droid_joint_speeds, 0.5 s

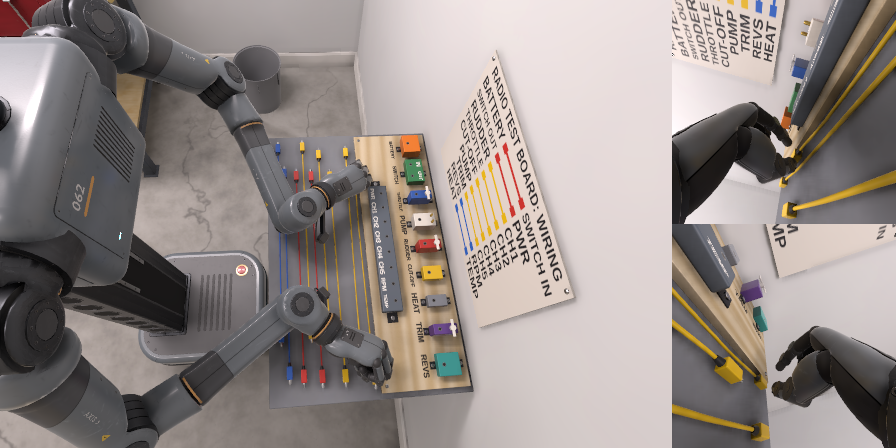R joints 2 31 -37 100 -49 -77 59, 539 -301 43, 25 -67 -70, 88 -15 46, 7, tips 17 30 123, 25 63 125, 6 44 75, -13 40 67. L joints 30 29 -71 91 -29 -104 74, 540 169 26, 21 69 -69, -89 -16 -43, 7, tips 17 -30 123, 25 -63 125, 6 -44 75, -13 -40 67. Torso joints 715. Base. Camera 418 -299 850, 7 38 -92, 100 -7 5

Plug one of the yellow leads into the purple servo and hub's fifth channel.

[0.00, -0.02, -0.03, -0.12, -0.05, 0.05, 0.10, 0.93, 0.000, 0.000, 0.000, 0.000, 0.000, 0.000, 0.000, 0.000, 0.000, 0.000, 0.000, 0.000, -0.02, -0.01, -0.02, -0.04, -0.02, 0.04, 0.05, 0.93, 0.000, 0.000, 0.000, 0.000, 0.000, 0.000, 0.000, 0.000, 0.000, 0.000, 0.000, 0.000, 0.000, 0.000, 0.000, 0.000]
